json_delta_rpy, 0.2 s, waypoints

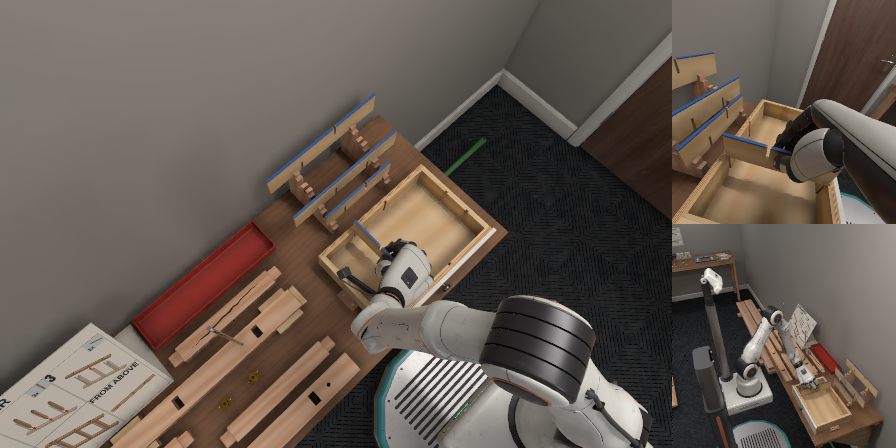R 527 -44 133, 39 -16 -91, -9 -99 13, 0, tips 22 55 176, 34 76 177, 10 77 177, -14 61 80, -31 60 72. Base. Camera 403 268 1257, 23 -23 -94, -69 -73 1

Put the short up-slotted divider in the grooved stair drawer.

{"arm": {"position": {"x": -2.1, "y": -0.2, "z": -3.6}, "rotation": {"roll": -0.1, "pitch": -0.4, "yaw": 0.0}, "thumb": {"thumb_x": 4.6, "thumb_y": 31.6, "thumb_z": -13.8}, "index": {"index_x": -3.3, "index_y": -13.2, "index_z": -5.5}, "middle": {"middle_x": -1.8, "middle_y": -14.2, "middle_z": -7.1}, "ring": {"ring_x": -0.2, "ring_y": 0.3, "ring_z": -0.3}, "little": {"little_x": 0.5, "little_y": 0.0, "little_z": 0.1}}, "base": {"forward": 0.1, "left": -0.1, "turn_left": 0.0}}
